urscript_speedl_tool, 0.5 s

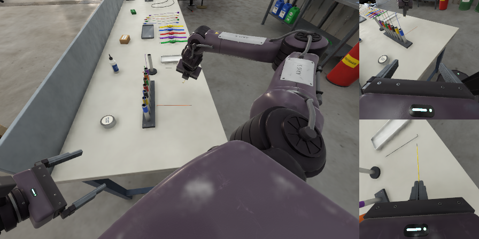R 38 470 635, -7 84 53, 92 26 -30, 1. L -246 383 110, 50 56 66, 68 23 -70, 110. Camera 551, 0 81 59, 100 0 0

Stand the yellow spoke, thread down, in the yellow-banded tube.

speedl(in_tool([-0.034, -0.040, -0.147, 0.32, -0.35, 0.42]), a=5) # right
rq_move(255) # right
speedl(in_tool([0.000, 0.000, 0.000, 0.00, 0.00, 0.00]), a=5) # left
rq_move(0) # left
